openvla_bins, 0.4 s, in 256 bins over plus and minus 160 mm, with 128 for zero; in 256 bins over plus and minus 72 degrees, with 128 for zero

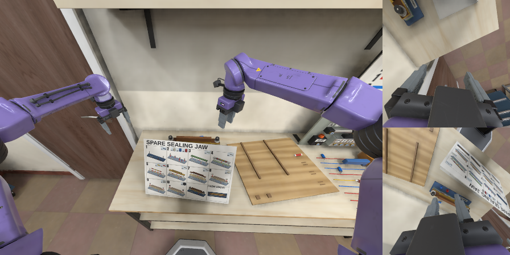R 143 -23 531, 0 72 69, -77 44 -46, 40. L -365 -10 641, 0 72 69, -62 54 -57, 94. Base. Camera 706, 0 -72 -69

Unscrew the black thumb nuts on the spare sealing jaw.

128 127 129 128 128 128 109 128 127 129 128 128 128 255 153 128 128
